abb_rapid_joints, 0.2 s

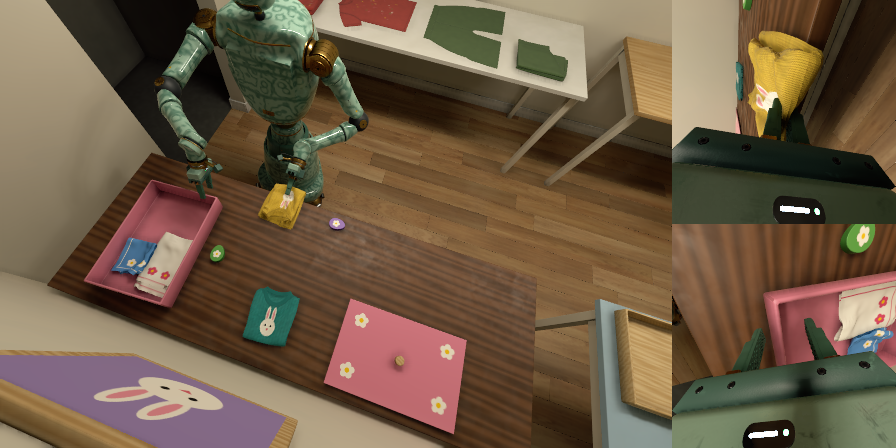R joints 84 12 -81 68 87 -90 -18, 634 -48 114, 34 6 -94, 92 18 34, 55. L joints 2 37 -36 118 -17 -56 -7, 474 228 13, 91 0 -41, -41 -1 -91, 8. Torso joints 311. Base. Camera 1054 601 1124, -41 -10 -90, -33 94 5
T_ROB_R: MoveAbsJ [83.7,12.1,-80.9,67.8,87.2,-90.3,-18.1], vmax, fine, tool0;
T_ROB_R: g_MoveTo 55.4;
T_ROB_L: MoveAbsJ [2.2,37.4,-35.6,117.8,-17.1,-56.5,-6.8], vmax, fine, tool0;
T_ROB_L: g_MoveTo 8.1;
Set_torso [311.0];
Set_base [0.0,0.0,0.0];

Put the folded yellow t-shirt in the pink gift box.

T_ROB_L: MoveAbsJ [2.1,37.3,-35.6,117.8,-17.2,-56.5,-6.7], vmax, fine, tool0;
T_ROB_L: g_MoveTo 7.6;
Set_base [0.2,0.0,0.0];
